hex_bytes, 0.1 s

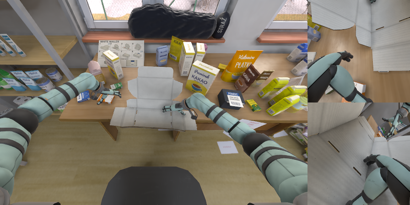R 130 637 391, 1 99 14, -98 -1 19, 81, tips 11 -27 92, 17 106 93, 3 107 93. L -279 578 444, -19 97 -15, -77 -24 -59, 81, tips 13 31 89, 18 -110 90, 3 -111 91. Base. Head 0 48. Camera 1397, 0 80 60, 100 0 0

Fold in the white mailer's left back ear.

7C980F8077F77FA7D600080080D8017FB7EE80280080080080080F7FA8038077D600C800800800800800800800800800800800800800800
